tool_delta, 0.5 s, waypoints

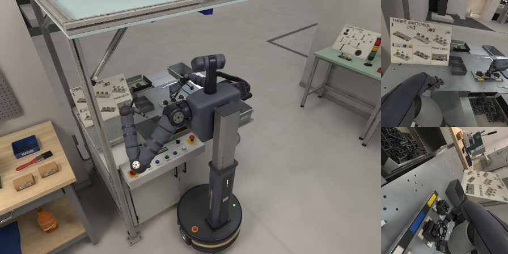R -162 1168 1822, -25 91 32, -81 -2 -59, 17, tips 15 25 124, 15 68 125, 6 45 63, -10 42 56, -22 41 51. L -340 989 1347, 54 71 45, 70 -9 -71, 96, tips 15 12 123, 21 -106 124, 4 -106 125, -13 -107 122, -28 -104 102. Base. Camera 1350, -1 64 77, 100 2 0

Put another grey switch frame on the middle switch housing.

R507500517500500500486t501516496i502483495m500500501r500499501l500500500 L501499499499500500500t500500500 B500500500
